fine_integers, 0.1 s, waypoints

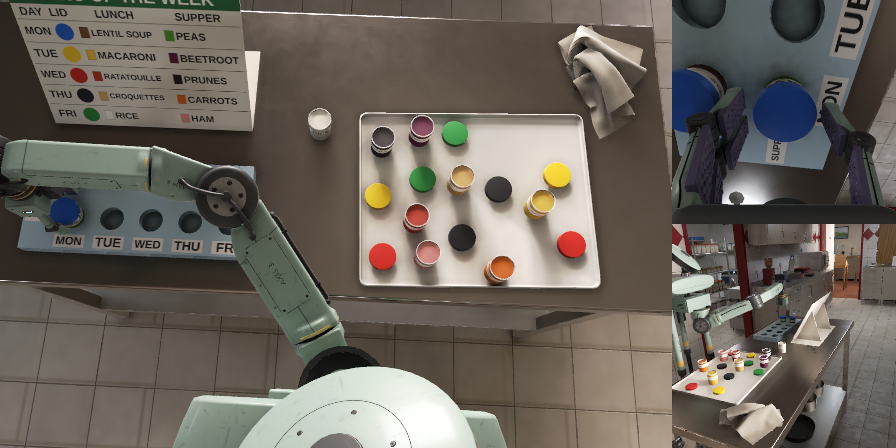R 528 552 78, 0 0 -100, -99 -14 0, 66. Base. Camera 236 6 1129, 27 2 -96, 6 -100 -1
52849,55223,7825,23733,-20561,-70,6606,0,0,0

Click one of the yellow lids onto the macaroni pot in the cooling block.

53318,52490,9216,23590,-20666,-38,6604,-27,-11,-2
